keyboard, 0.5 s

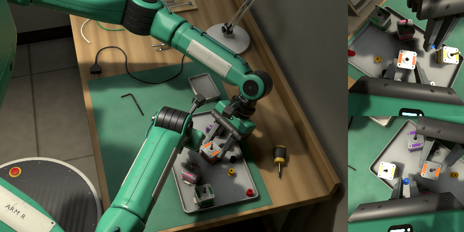R 47 1032 690, 19 91 38, 89 0 -45, 16. L 125 1049 686, -44 82 -36, -63 0 78, 42. Base. Camera 1087, 1 80 60, 100 -1 0

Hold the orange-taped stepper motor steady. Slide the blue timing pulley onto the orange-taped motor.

R> d61 r31 s13 e8 x5 L> x6
